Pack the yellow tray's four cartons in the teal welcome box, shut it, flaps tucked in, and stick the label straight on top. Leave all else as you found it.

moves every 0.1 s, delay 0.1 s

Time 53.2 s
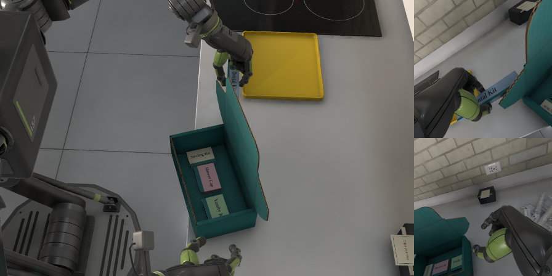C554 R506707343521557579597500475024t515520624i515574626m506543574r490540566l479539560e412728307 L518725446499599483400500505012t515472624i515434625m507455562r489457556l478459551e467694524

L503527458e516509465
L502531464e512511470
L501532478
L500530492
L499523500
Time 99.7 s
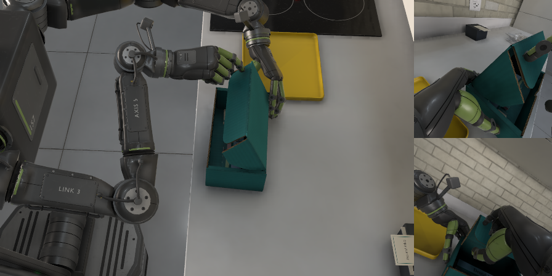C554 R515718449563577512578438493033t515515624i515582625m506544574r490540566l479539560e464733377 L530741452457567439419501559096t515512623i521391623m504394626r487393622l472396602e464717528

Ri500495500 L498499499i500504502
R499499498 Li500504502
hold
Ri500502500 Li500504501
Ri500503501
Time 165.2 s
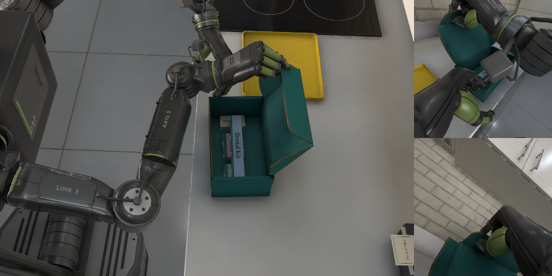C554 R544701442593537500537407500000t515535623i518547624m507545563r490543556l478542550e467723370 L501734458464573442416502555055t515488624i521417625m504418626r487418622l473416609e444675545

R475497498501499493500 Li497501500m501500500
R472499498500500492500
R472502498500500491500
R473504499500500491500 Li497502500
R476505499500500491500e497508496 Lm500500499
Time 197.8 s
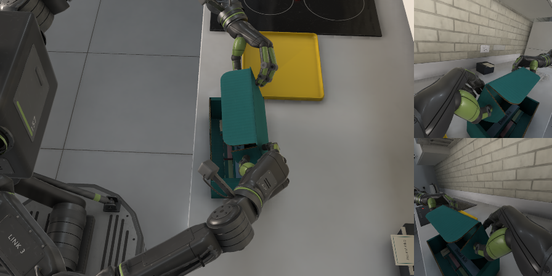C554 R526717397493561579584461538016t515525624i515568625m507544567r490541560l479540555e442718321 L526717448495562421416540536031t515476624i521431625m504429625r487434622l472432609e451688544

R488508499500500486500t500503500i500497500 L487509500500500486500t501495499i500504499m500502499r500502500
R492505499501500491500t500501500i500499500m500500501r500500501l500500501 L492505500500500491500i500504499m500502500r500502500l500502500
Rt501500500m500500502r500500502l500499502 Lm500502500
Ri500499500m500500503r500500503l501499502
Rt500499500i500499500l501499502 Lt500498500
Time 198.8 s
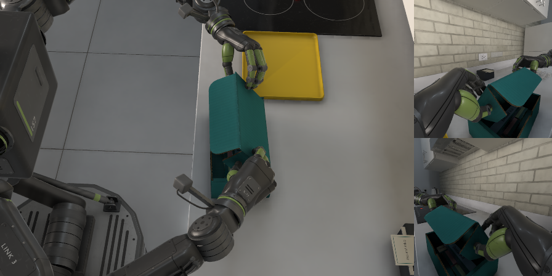C554 R523720397503562579576447538016t515525624i515569625m506543572r490541564l479540558e438723318 L522720448505562421424553536028t515475624i521433625m504432625r487436621l472434609e449696548

R489505501498497488500m500500502r500500502 L492508501503503488500
Rt501499501m500500502l501499501 Lt500501501i500501500
Rt501499501
hold
R498500500499499499500t502497500i500502500 L498500500501501499500i500501500
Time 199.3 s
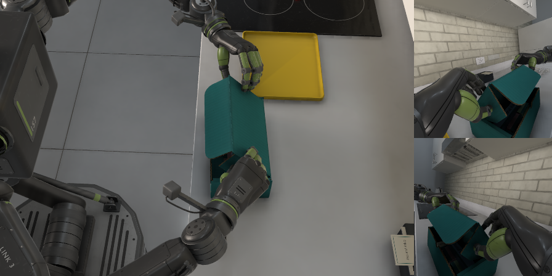C554 R520722397508563577568439542020t514522625i515571625m506543574r490540566l479539560e435726318 L521723449511563423431561540030t515476625i521432626m504432625r487436621l472434609e448700549

R494503500497497496500 L494502500503503496500i500500499
R492505499494493492500t502497500 L491504501506507493500t500501500i500498500m500498500r500498500l500498500
R491505498487487489500 L490505501512513490500t500504500i500497500m500496500r500496500l500496500
R492506498482483488500 L492505502518517489500m500497500
R494506499479482490500t500501500 L494505501522518490500i500499500m500499500
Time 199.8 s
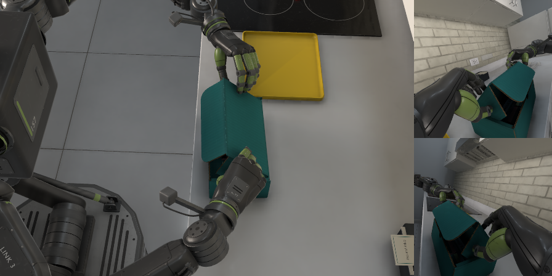C554 R517725396507572569552439559024t516519625i515573625m506543574r490540566l479539560e438725319 L517725449508572431446561558035t515479625i521427626m504429625r487434621l472432609e449696548

R495507499479484492500t499501500 L495506501521516492500
R495507499482487493500 L496507501518513494500i500501500
R495508500486490494500t499501500 L496507500514509494500i500502500
R496508501491494495500 L496508500509506495500
R496508500495497497500 L496507500505503497500i500503499
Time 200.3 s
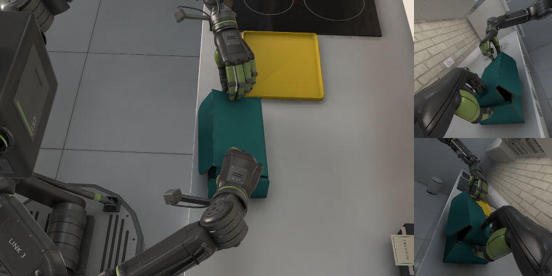C554 R515730394504590543526457586024t515520625i515574625m506543574r490540566l479539560e444720323 L515730450506590456471543585038t515480625i521426626m504428625r487433622l472431609e453686542

R497506500i500498501 L497505500i500504499
L498502500
Ri500497500
R499498501 L499498500500500501500
R501492501501501502500i500497499 L501492500499500503500
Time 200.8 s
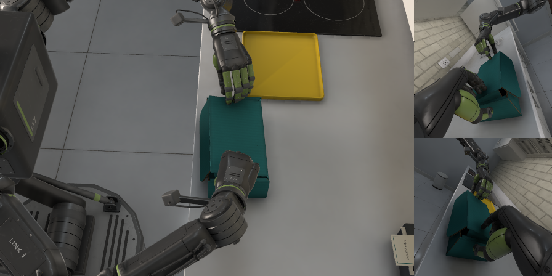C554 R514732394505591541524459588023t515521625i515574626m506543574r490540566l479539560e444720323 L515732450507591459473541587037t515480625i521428625m504428625r487433622l472431609e453686542

R504486500502501505500i500497499e506491504 L504486500498499505500
R506482500503502508500 L507482500497498507500
R508482500503503511500 L508482500497497510500
R510483500503503513500i500501500 L510483501496497512500
R512483501503503513500 L511484500496497513500i500498500r500499500l500499500
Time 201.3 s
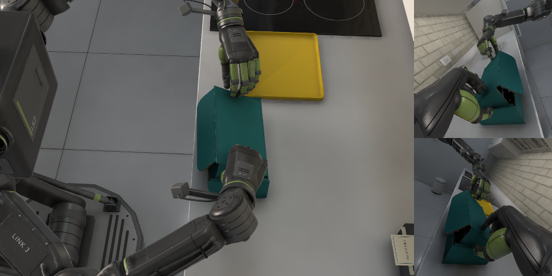C554 R517725394494589545534459585022t515521625i515571625m506543574r490540566l479539560e450715327 L518725450495589455464541584036t515480625i521429625m504428625r487433622l472431609e455684538

R513485501504504513500 L512486500496496514500i500497500r500494500l500493500
R513487501504505513500 L513487500495495514500t500499499m500499500l500494500
R513489500504505513500 L513489501495494512500i500499500
R511490500503505510500 L510491501496495510500t500499500
R505494501502503505500 L505495500i500501500
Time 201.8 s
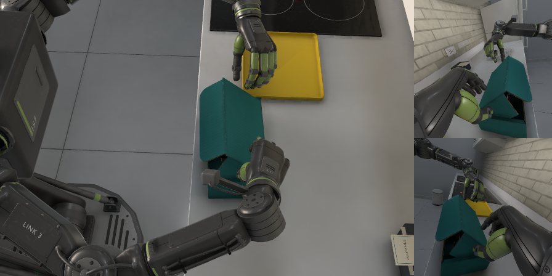C554 R524718395476581553550463579022t515521625i515572625m506543574r490540566l479539560e457711336 L524718450478581446448537577037t515479624i521427625m504428625r487427622l472425609e460684533

L501498499500499501500
R498499500500500500500
Lm500500501
L498499501500500500500
Rt500498500i500503501 L499499501t500503500i500497500m500498500r500498500l501498500
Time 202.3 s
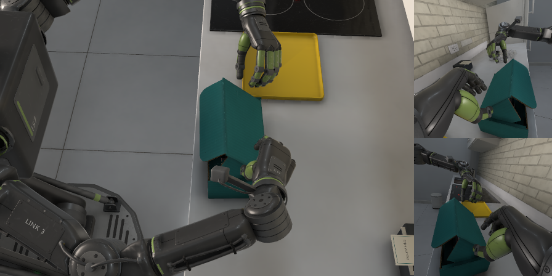C554 R525717395475580554552464577022t515521625i515572625m506543574r490540566l479539560e457710336 L525717450477580445446536576036t515479624i521427625m504427625r487427622l472425609e460684532

R499493499499503500500t500492500i500508501 L499498503t500504500i500496500m500496500r500496500l501496500
R499486499498506499500i500508500 L499498506
R498479499497509498500 L498497509
R497476500496512499500 L498497510t500502500i500499500m500498500r500499500l500499500
R497476504496513499500e490484486 L499499510500499501500t500513500i500487500m500487500r500487500l500487499
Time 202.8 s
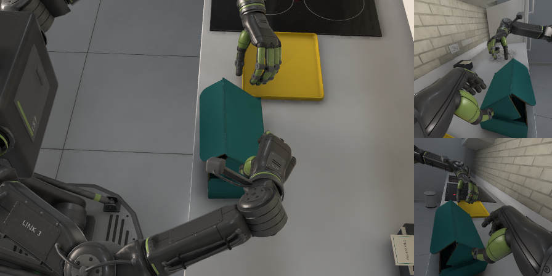C554 R525711395481582554559466573034t515513625i515581625m506543574r490540566l479539560e454707331 L525717453476580445446536576044t515483624i521424625m504423625r487423622l473421609e459684534

R495480510496513498500 L499500509t500525500i500476500m500479501r500478501l499478495
R493484517496513498500 L500503508500498503500t501523499i500477499m500477500r500474500l500482494
R491488524496513499500 L501505506500496506500t501516498i500487499m500483499
R489490527496513499500 L502508504500495507500i500494499l500494497
R489491527496513498500 L502509502501494507500i500497499
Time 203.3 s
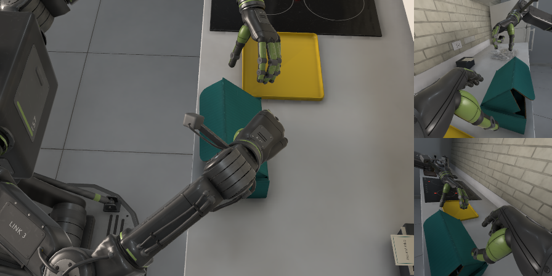C554 R523702403496587550575470559034t515513625i515581625m506543574r490540566l479539560e450699327 L526718457474579444440532573096t515510624i521397625m504396626r487394622l472398604e458685535

R489491527496513498500 L501509501501494507500
R489493527496513499500 L501508500500495507500
R489495527496513499500 L501509501500495507500
R490497527496513499500e505478512 L502509501501494507500
R490500526496513499500 L502508501501494507500
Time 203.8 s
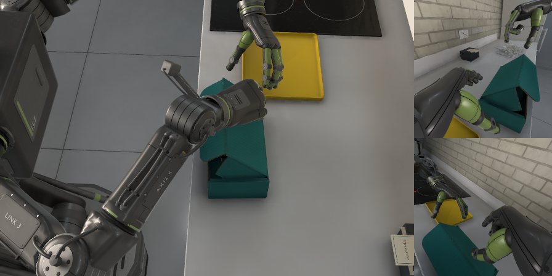C554 R518700418510590542587472541034t515513625i515581625m506543574r490540566l479539560e451688330 L527724458469575442429523567096t515512623i521394624m504394625r487393622l472396603e459685534

R489503525496513499500 L501508501500495507500
R489506525496513499500 L501508500500495507500
R490508525496513498500 L502509500500495507500
R490510524496513499500 L502509500501494507500
R490511523496513499500 L501509500501494507500
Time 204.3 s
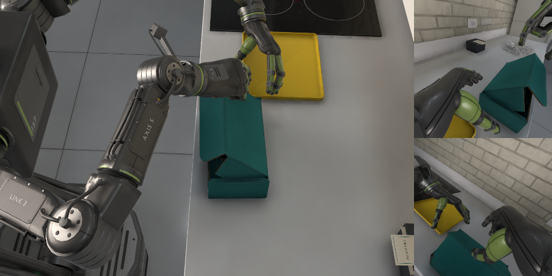C554 R514703431521593530594472521034t515513625i515581625m506543574r490540566l479539560e456681342 L528729458465571439420512559096t515512623i521394624m504394625r487393622l472396603e459686533

R491511522496512498500e511487531 L501507500500495506500
R491510520496511498500 L501506500500496505500
R493508516497509499500 L500505500501497504500
R494506512498507500500 L500504500501497504500
R496503506499504500500
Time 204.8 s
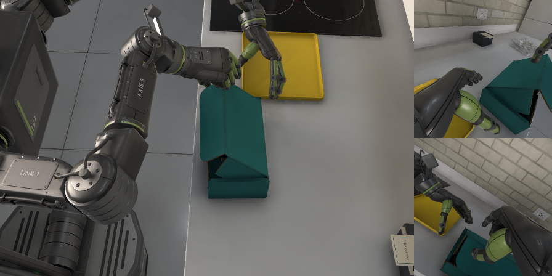C554 R510709442528594519595470503034t515513625i515581625m506543574r490540566l479539560e461676356 L529733458462567436415502553096t515512623i521394624m504394625r487393622l472396603e460686532

R498501501
L499499499
R499499499500500500500
hold
hold
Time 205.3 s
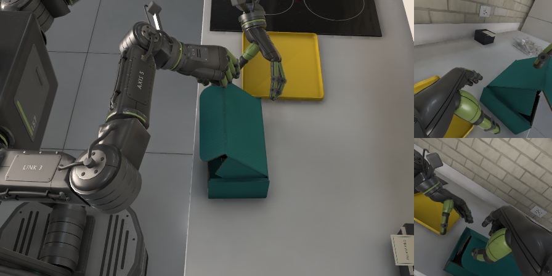C554 R510710443529594518596470501034t515513625i515581625m506543574r490540566l479539560e462675358 L530734458462567436414501552096t515512623i521394624m504394625r487393622l472396603e460686532

hold
L498498498
hold
hold
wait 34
R498504498t500501500i500499500 L498506489
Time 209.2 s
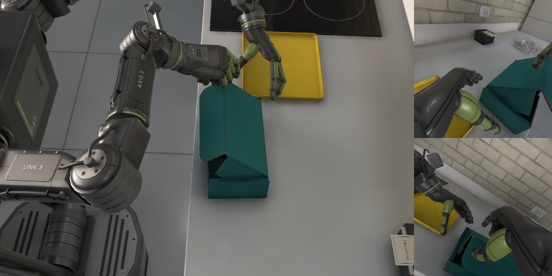C554 R510710443529594518596470501034t515513625i515581625m506543574r490540566l479539560e462675358 L529733458462567436414501552096t515512623i521394624m504394625r487393622l472396603e460686532

R498509498500500501500 L497513479
R499511497 L495516476
R499510497500500501500 L494513479
R499510498500500501500 L492508485
R498510499 L491503489
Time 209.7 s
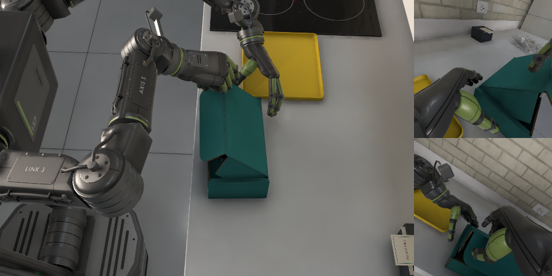C554 R510715442527595518596472501033t515514625i515580625m506543574r490540566l479539560e462679357 L528740449462567436414501552096t515512623i521394624m504394625r487393622l472396603e463689529

R498508499500500494500t500505500i500495500m500500499r500500499l500500499 L494500494
R498506499500500488500m500501500r499500500l500501500e501503499
R498506499501500485500r500500499e501503500 L499499499
R498506499501500484500t500506499i500494499m500500497r500500498l500501498
R498507499500500484500t500507499i500493499r500500497
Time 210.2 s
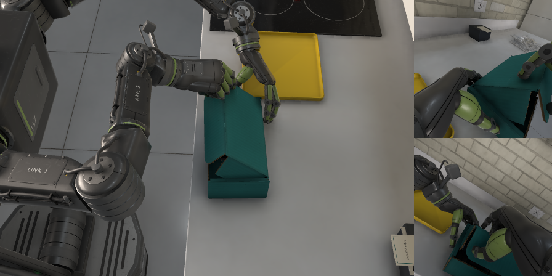C554 R510719442543588518590456501026t515518625i515575625m506544574r490540566l479540560e463681357 L526741447462567436414501552096t515512623i521394624m504394625r487393622l472396603e463688529

R499506499500500484500t500507499i500493499m500500497r500500497l500500497
R499505500501500484500t500507499m500500497r500500497
R499505500501500485500i501494499m500500497r500500497l501500498e504508507
R498505499500500486500t500506499m500500497r500500497l501501498
R498504499500500487500i501494499m500500497l500501498
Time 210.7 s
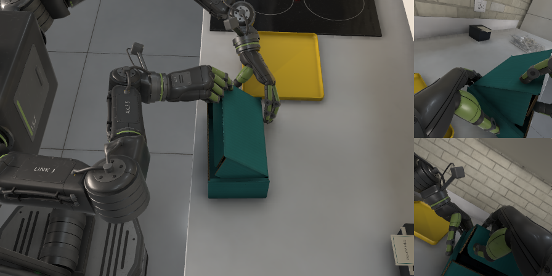C554 R511721442567572518573432501019t515523624i515570625m506544568r490540561l479540555e465686360 L526741447462567436414501552096t515512623i521394624m504394625r487393622l472396603e463688529

R499503500500500492500m500500497r500501498l500500498
Rr500501498l500500498
Rt500505500m500501498l500501498
Rr500501499
hold
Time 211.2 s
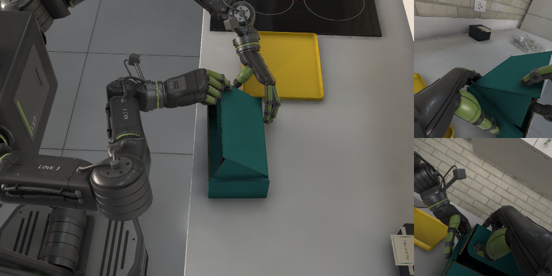C554 R511722442574565518566425501017t515525624i515569625m506544564r490541558l478541552e466687361 L526741447462567436414501552096t515512623i521394624m504394625r487393622l472396603e463688529

Rt500505499i500494500
hold
Ri500495499m500500501l500499501
Rt501502499i501497499m500499502r500500501
Rt500501500i500498500m500499503r500500502l501499502
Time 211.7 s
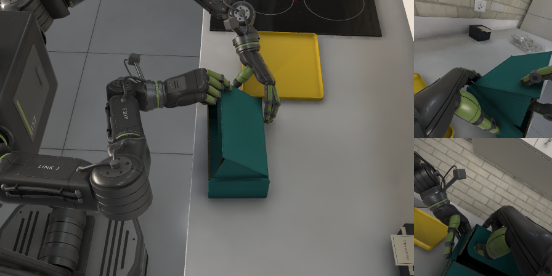C554 R511722442574565518566425501016t515526624i515569625m506544565r490542558l478541553e466687361 L526741447462567436414501552096t515512623i521394624m504394625r487393622l472396603e463688529

Rt501500500i500499500m500499503r500499503l501499502
Ri500499500m500500503r500499503l501499503
Rt500499500i500499500m500500503r500499503
Ri500499500m500500503l500500502
Rm500500503r500500502l500500502
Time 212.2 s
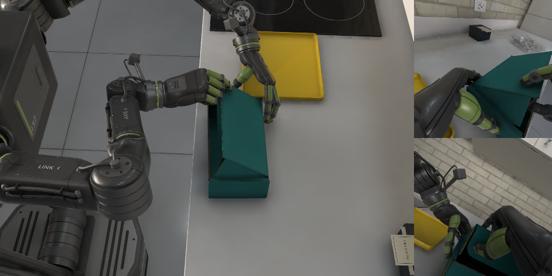C554 R511722442574565518566425501017t516525624i515570625m506543570r491540562l479540556e466687361 L526741447462567436414501552096t515512623i521394624m504394625r487393622l472396603e463688529

Ri500499500
hold
Rm500500501r500500501l500500501
hold
Rm500500501
hold
Ri500499500
hold
Rr500500501
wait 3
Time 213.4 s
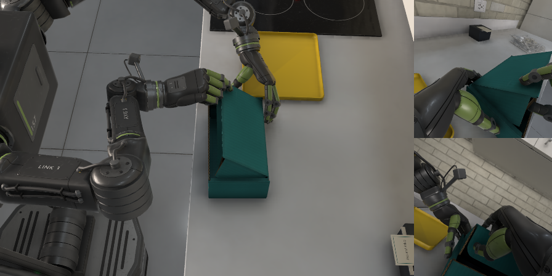C554 R511722442574565518566425501018t516524624i515571626m507543572r491541565l479539558e466687361 L526741447462567436414501552096t515512623i521394624m504394625r487393622l472396603e463688529

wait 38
R498502499
R496505499500500499500m500500502r500500501l500500501
R496507499500500498500i500498500
R496506499500500498500t499500501
R497506499
R497506499i501497499
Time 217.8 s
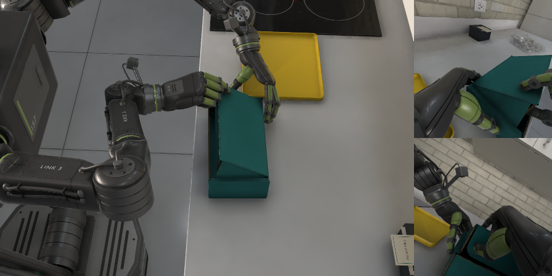C554 R509725442575564518565424501018t515524625i515571626m507543574r491541566l478539559e467690362 L526741447462567436414501552096t515512623i521394624m504394625r487393622l472396603e463688529

R497506499
R496506499i500497499e501503502
R496505499500500502500t499501499e500499503
R497504499500500503500t499502499
Ri500496500
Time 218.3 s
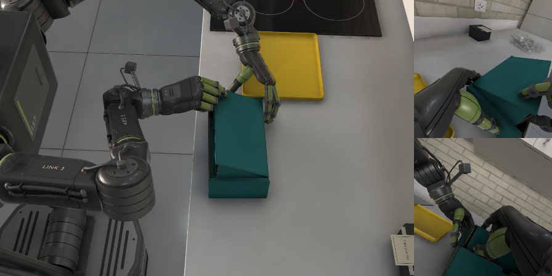C554 R508728442574565518566425501019t515523625i515571625m507543574r491541566l478539559e467691362 L526741447462567436414501552096t515512623i521394624m504394625r487393622l472396603e463688529

Ri501498500
Rt501507499i501494499m500500499r500500499l501500499
R499500499t501509498i501493498m500500497r499500497l501500497
Ri501492498
Rt500506499m500500497r500500497l500500497
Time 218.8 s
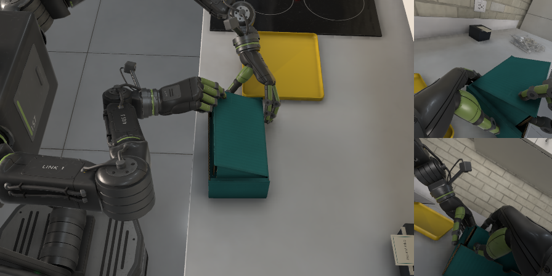C554 R507729442573566518567425501016t515526624i515570625m507543572r490541564l479539557e467691362 L526741447462567436414501552096t515512623i521394624m504394625r487393622l472396603e463688529

Rm500500497r500500497
Rm500500497l500500498
Rm500500497r500500497l500501498
hold
Rm500500497r500501498l500501498
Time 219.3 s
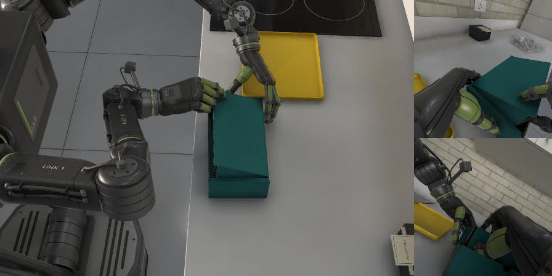C554 R507729442573566518567425501015t515527624i516569625m507543568r490540560l478540554e467691362 L526741447462567436414501552096t515512623i521394624m504394625r487393622l472396603e463688529

hold
hold
R499499499m500501499r500501499
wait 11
Rt501504499i500494499m500500501
hold
hold
Rt501503499i501495499
Rt500502500i500496500r500500501l501500501
Rm500500501
Ri500494499
Rt500501500i500497499m500500501r500500501l500500501
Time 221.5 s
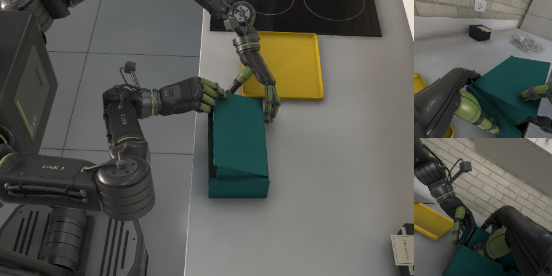C554 R507729442573566518567425501015t515526624i515569625m507544566r490542559l479541553e467691362 L526741447462567436414501552096t515512623i521394624m504394625r487393622l472396603e463688529

Rm500500502
Rt500501500i501499500r500499502l500499502
Rt500499500m500500503r500499502
R499499499500500503500t500499500i500499500m500500501
R499498499500500510500t500501500i499499500m500500499r500501499l500501499
R499497498500500515500t500499500i499501500
R497497498500500518500t500497500i500503500
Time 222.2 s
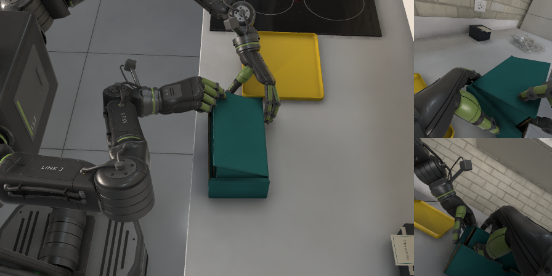C554 R507729442566573518574432501017t515525624i515571626m507544568r490542560l478541555e466689360 L526741447462567436414501552096t515512623i521394624m504394625r487393622l472396603e463688529

R495499499500500518500t500499500i500500499e496490494
R493501499499500518500t500498500i500500499
R492503499499500517500t500491500i500506500m500500501r500499501l500499501
R492506499500500512500i500507500m500500504r500499503l500500502
R494510499500500506500i501505500m500500505r500499504l500500502
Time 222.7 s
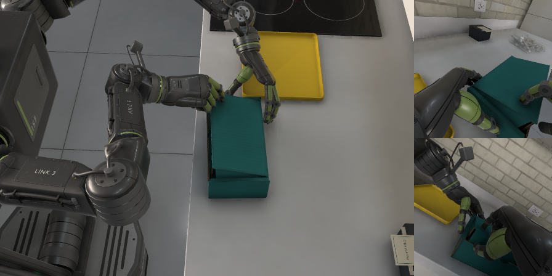C554 R503730442540590518591459501028t515519624i514579625m507544568r490541561l478540555e465686357 L526741447462567436414501552096t515512623i521394624m504394625r487393622l472396603e463688529

R495512499i501503500m500500504r500499504l500500502
R496513499500500501500i501501500m500500503
R498513499r500500502l500500502
R499511500i500498500l501499503
R499507500
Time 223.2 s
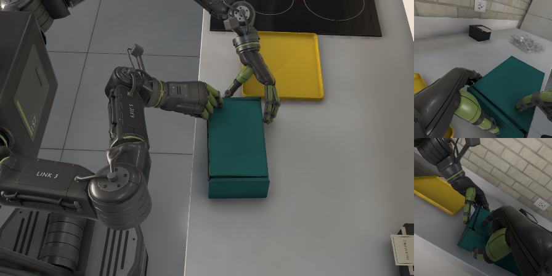C554 R501737442537591517593462501034t515514624i515583625m507544574r490540566l478540558e466690358 L526741447462567436414501552096t515512623i521394624m504394625r487393622l472396603e463688529

Ri500497501
hold
Ri501496500
hold
Ri501495500
Ri500495500
Ri500494500
hold
hold
Ri501493500
hold
hold
Ri501492500
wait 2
Ri501492500
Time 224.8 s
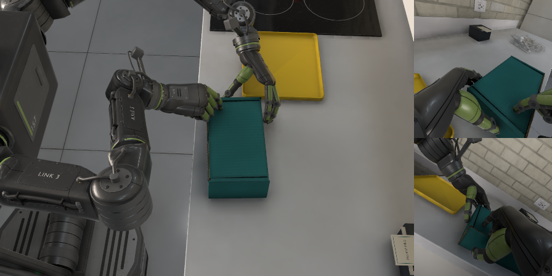C554 R502737442537591518592462501033t515514624i515581625m507544574r490540566l479539560e466691358 L526741447462567436414501552096t515512623i521394624m504394625r487393622l472396603e463688529

hold
Ri501491499
Ri500491499
hold
hold
hold
R498502499i501491500
hold
hold
Ri501491499
hold
hold
hold
Ri500491499
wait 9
Ri501492500
hold
hold
hold
hold
hold
hold
Ri501493499
hold
hold
Ri500493499
hold
hold
Ri500493500
hold
hold
hold
hold
hold
hold
hold
hold
Ri501492500
hold
hold
hold
hold
hold
hold
Ri501493499
hold
hold
hold
Ri500493500
hold
hold
hold
hold
